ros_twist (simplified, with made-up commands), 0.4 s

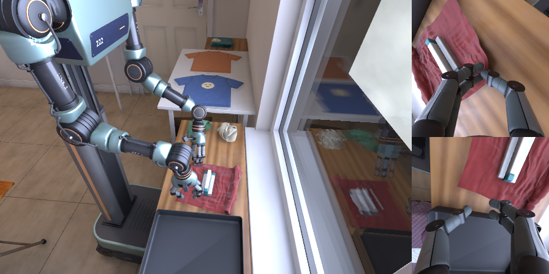R 393 -179 90, 4 12 -99, 93 36 8, 31, tips 0 -25 145, 12 23 147, -12 23 147. L 374 43 32, 6 -53 -85, -71 57 -41, 0, tips 0 9 145, 12 -2 146, -12 -1 147. Base. Camera 556 -680 846, -14 74 -66, 98 20 1

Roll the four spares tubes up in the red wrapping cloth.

right_twist: {linear: {x: -0.051, y: 0.051, z: -0.075}, angular: {x: 0.08, y: 0.03, z: 0.47}}
right_gripper: {position: 0.031}
right_thumb: {thumb_x: 0.000, thumb_y: 0.000, thumb_z: 0.000}
right_index: {index_x: 0.000, index_y: 0.000, index_z: 0.000}
right_middle: {middle_x: 0.000, middle_y: 0.000, middle_z: 0.000}
left_twist: {linear: {x: 0.000, y: 0.000, z: 0.000}, angular: {x: 0.00, y: 0.00, z: 0.00}}
left_gripper: {position: 0.000}
left_thumb: {thumb_x: 0.000, thumb_y: 0.000, thumb_z: 0.000}
left_index: {index_x: 0.000, index_y: 0.000, index_z: 0.000}
left_middle: {middle_x: 0.000, middle_y: 0.000, middle_z: 0.000}
cmd_vel: {linear: {x: 0.000, y: 0.000}, angular: {z: 0.000}}
